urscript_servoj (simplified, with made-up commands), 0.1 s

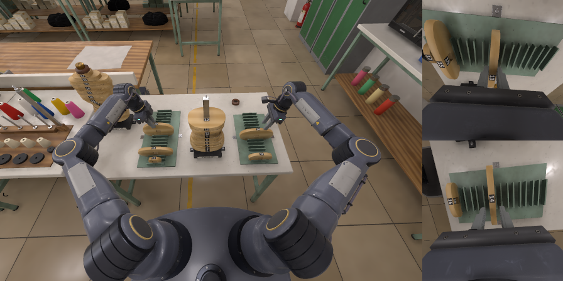R joints 48 75 80 69 103 -87 -70, 577 -297 133, 0 26 -97, 100 0 0, 31. L joints 40 80 78 55 100 -87 -76, 621 286 107, 0 -25 -97, 100 0 0, 17. Torso joints 534. Base. Camera 45 -3 788, 56 -2 -83, -3 -100 0
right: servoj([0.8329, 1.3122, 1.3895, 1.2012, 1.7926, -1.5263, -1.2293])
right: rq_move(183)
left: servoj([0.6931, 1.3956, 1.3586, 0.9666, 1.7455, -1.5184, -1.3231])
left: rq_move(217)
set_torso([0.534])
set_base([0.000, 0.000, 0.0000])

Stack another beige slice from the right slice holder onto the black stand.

left: servoj([0.6905, 1.3860, 1.3622, 0.9675, 1.7512, -1.5271, -1.3202])
left: rq_move(255)
